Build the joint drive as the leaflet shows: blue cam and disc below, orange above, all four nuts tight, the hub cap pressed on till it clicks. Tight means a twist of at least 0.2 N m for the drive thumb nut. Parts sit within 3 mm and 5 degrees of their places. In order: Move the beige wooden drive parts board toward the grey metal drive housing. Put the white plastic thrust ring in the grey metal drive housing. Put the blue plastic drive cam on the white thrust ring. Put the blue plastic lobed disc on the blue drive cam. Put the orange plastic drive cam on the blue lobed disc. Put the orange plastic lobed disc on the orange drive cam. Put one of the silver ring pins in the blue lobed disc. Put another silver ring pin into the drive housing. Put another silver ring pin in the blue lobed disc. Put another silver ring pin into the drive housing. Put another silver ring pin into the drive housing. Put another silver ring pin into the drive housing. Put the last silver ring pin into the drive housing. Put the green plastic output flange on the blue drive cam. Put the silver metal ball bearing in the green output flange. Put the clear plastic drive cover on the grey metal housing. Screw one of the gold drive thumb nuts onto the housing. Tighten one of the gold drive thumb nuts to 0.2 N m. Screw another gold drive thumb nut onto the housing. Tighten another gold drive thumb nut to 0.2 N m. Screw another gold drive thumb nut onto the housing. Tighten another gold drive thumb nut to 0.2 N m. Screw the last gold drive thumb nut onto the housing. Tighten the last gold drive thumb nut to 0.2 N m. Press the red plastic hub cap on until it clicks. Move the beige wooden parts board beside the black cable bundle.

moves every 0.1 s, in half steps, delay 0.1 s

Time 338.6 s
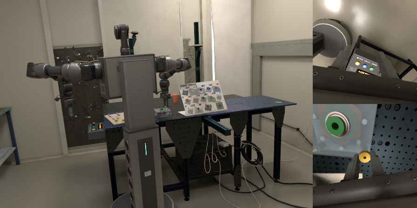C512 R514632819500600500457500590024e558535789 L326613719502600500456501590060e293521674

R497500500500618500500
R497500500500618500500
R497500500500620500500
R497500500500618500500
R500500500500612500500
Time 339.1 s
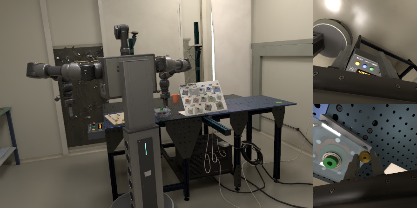C512 R513632819500600500558500581025e558537788 L326613719502600500456501590060e293521674

R500500497500586500500e502500499
R500500497500558500500
R499500498500544500500
R497500500500540500500
R497500500500538500500
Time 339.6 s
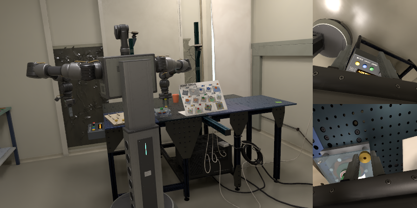C512 R513632819500600500597500524025e558538788 L326613719502600500456501590060e293521674

R499500498500534500500
R499500498501522502500
hold
hold
R498498501500500500515
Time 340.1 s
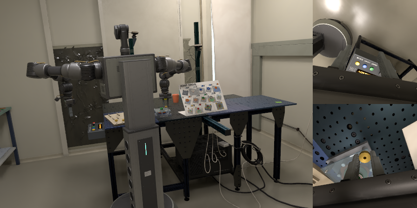C512 R513632819500600500600500501025e559539788 L326613719502600500456501590060e293521674

R498498501500500500509
hold
hold
hold
hold
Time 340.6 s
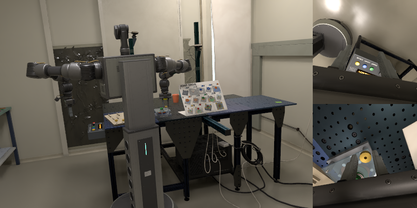C512 R513632819500600500600500501034e559538788 L326614719502600500456501590060e293521674

hold
R500500500500474500500
R499500498500430500500
R499500498500400500500
R500500500500390500500e495486506
R501498502500390500500
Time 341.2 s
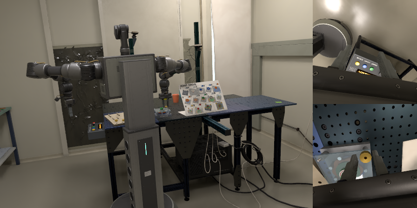C512 R513632819500600500591500542034e559538788 L326613719502600500456501590060e293521674

R500498500500392500500
R502500499500418500500
R502500499499462498500
hold
R500500500500500500500
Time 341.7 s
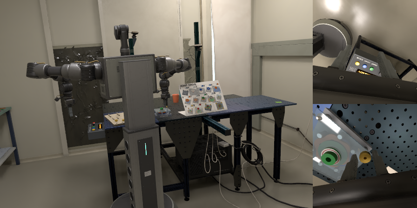C512 R513632819500600500536500593034e558536789 L326613719502600500456501590060e293521674

hold
hold
R500500500500500500480
hold
hold
hold
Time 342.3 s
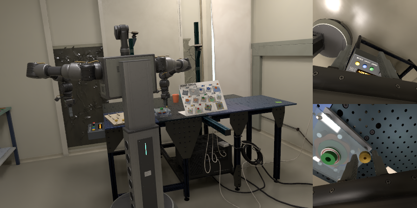C512 R513632819500600500536500593026e558536789 L326613719502600500456501590060e293521674

R500500500500510500500
R500500500500550500500
R500500500500590500500
R500500500500610500500
R500500500500468500500
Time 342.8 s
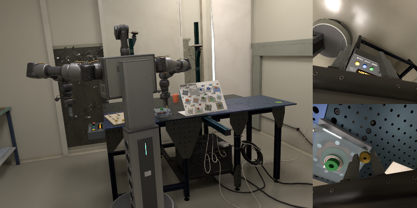C512 R513632819500600500564500577026e558537788 L326613719502600500456501590060e293521674

hold
hold
hold
hold
R502500499500500500515
